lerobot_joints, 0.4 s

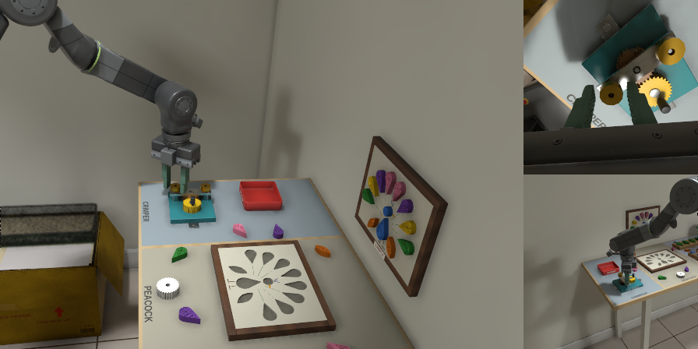R joints -41 53 67 0 59 149, 559 342 57, 0 0 -100, 95 -31 0, 37. Torso joints 410. Camera 771 -696 680, 0 88 -48, 99 5 10
{"j1.pos": -40.6, "j2.pos": 53.3, "j3.pos": 67.2, "j4.pos": 0.0, "j5.pos": 59.5, "j6.pos": 148.9, "grip.pos": 34, "t1.pos": 410.1}

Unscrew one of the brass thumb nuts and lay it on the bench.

{"j1.pos": -40.5, "j2.pos": 53.3, "j3.pos": 67.1, "j4.pos": 0.1, "j5.pos": 59.7, "j6.pos": 159.6, "grip.pos": 13, "t1.pos": 410.1}
